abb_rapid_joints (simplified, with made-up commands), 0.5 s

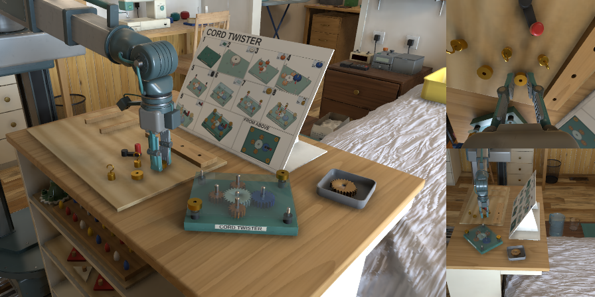R joints -5 81 118 118 0 -81 -12, 734 61 26, 0 0 -100, -30 96 0, 23. Torso joints 675. Base. Camera 1342 -390 430, -61 66 -44, 73 69 2
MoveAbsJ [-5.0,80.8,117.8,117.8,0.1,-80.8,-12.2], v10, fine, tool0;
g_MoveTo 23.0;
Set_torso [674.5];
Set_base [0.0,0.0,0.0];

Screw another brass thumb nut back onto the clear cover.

MoveAbsJ [-5.0,84.9,121.4,121.4,0.1,-84.9,-27.3], v100, fine, tool0;
g_MoveTo 0.1;
Set_base [0.0,-0.2,0.0];
